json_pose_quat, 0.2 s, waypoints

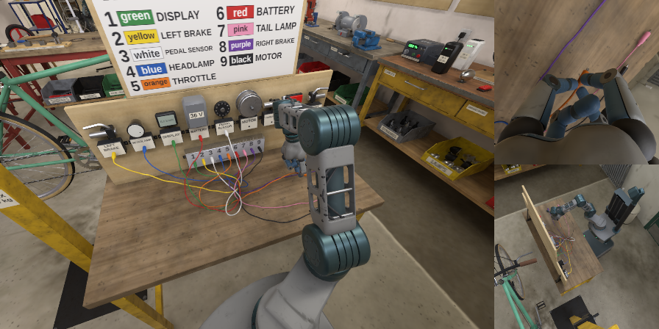R 439 -333 73, -22 -17 -96, -95 26 17, 3, tips 0 -10 157, 23 0 158, 0 12 156, 23 0 98. Base. Head -27 43. Camera 13 124 671, 64 -33 -69, -46 -89 0
{"arm": {"position": [0.439, -0.333, 0.073], "rotation": [0.143, 0.608, -0.781, 0.001], "gripper": 0.003, "thumb": [0.000, -0.010, 0.157], "index": [0.023, 0.000, 0.158], "middle": [0.000, 0.012, 0.156], "ring": [0.023, 0.000, 0.098]}, "base": [0.000, 0.000, 0.000], "head": [-0.479, 0.758]}

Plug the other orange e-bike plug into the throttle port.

{"arm": {"position": [0.448, -0.328, 0.098], "rotation": [0.161, 0.642, -0.750, 0.011], "gripper": 0.000, "thumb": [0.000, -0.008, 0.156], "index": [0.020, 0.000, 0.157], "middle": [0.000, 0.009, 0.155]}, "head": [-0.476, 0.757]}
